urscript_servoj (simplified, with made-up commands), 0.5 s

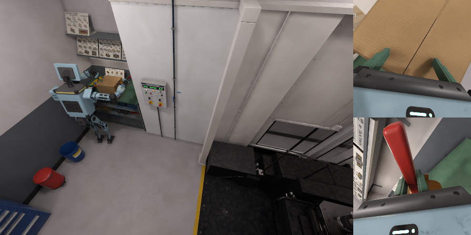R joints 124 100 -107 92 125 -17 8, 498 -647 1226, 99 5 -14, -6 -69 -72, 22. L joints 96 -5 -62 63 78 -78 -12, 535 -161 1164, 15 -56 -82, -97 -25 0, 109. Torso joints 502. Base. Camera -1506 -1633 2589, 66 5 -75, 8 -100 0
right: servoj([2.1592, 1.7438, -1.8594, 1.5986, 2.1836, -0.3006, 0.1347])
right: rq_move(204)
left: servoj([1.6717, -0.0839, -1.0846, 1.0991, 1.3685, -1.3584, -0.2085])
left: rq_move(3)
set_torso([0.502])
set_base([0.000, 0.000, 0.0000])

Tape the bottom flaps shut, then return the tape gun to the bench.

right: servoj([2.1188, 1.7739, -1.8341, 1.6916, 2.0007, -0.2505, 0.3336])
right: rq_move(255)
left: servoj([1.6655, -0.0862, -1.0927, 1.0929, 1.3644, -1.3581, -0.2160])
left: rq_move(0)
set_base([0.000, 0.000, -0.0001])
